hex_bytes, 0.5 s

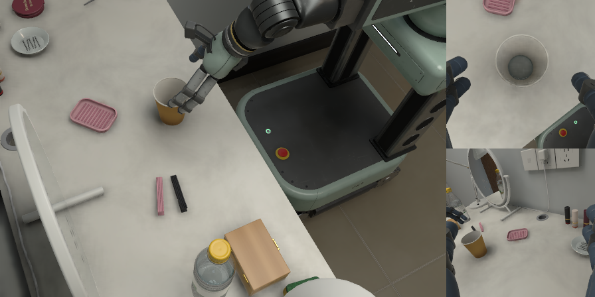R -172 571 876, -29 8 -95, -93 19 30, 126, tips 0 -75 146, 12 74 147, -12 74 147. L -5 682 561, -52 84 12, 21 0 98, 106, tips 0 62 146, 12 -61 147, -12 -61 147. Camera 1566, 8 85 52, 100 -9 0

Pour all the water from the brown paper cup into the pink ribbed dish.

8008008018008008000008008008008008008008008008007CE8108F78008008003E98007B2804800842805800842805
